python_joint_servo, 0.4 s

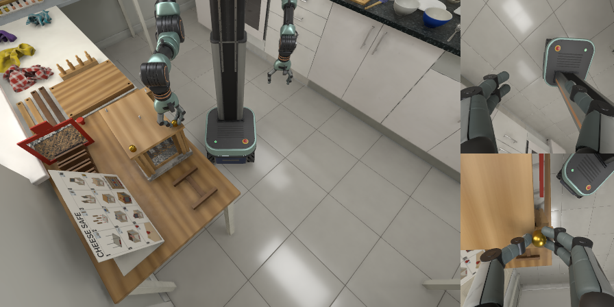R joints 32 -3 72 -3 -104 -129, 579 -210 1039, 0 0 -100, -65 76 0, 14, tips 0 -15 144, 12 15 145, -12 16 146. L joints -48 12 108 9 -60 94, 115 289 829, 0 0 -100, 1 -100 0, 90, tips 0 54 145, 12 -53 147, -12 -53 147. Torso joints 932. Base. Camera 1136 30 1734, -51 -2 -86, 0 100 -2
right.servo_j([0.558, -0.061, 1.258, -0.051, -1.816, -2.253])
right.gripper.move(0.014)
right.move_thumb(0.000, -0.015, 0.144)
right.move_index(0.012, 0.015, 0.145)
right.move_middle(-0.012, 0.016, 0.146)
left.servo_j([-0.835, 0.208, 1.880, 0.165, -1.040, 1.647])
left.gripper.move(0.090)
left.move_thumb(0.000, 0.054, 0.145)
left.move_index(0.012, -0.053, 0.147)
left.move_middle(-0.012, -0.053, 0.147)
torso.move(0.932)
base.move(0.000, 0.000, 0.000)

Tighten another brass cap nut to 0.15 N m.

right.servo_j([0.556, -0.060, 1.263, -0.049, -1.822, -1.358])
right.gripper.move(0.000)
right.move_thumb(0.000, 0.002, 0.136)
right.move_index(0.012, 0.001, 0.140)
right.move_middle(-0.012, 0.000, 0.140)
left.servo_j([-0.834, 0.208, 1.879, 0.165, -1.041, 1.647])
left.move_thumb(0.000, 0.054, 0.146)
left.move_index(0.012, -0.052, 0.147)
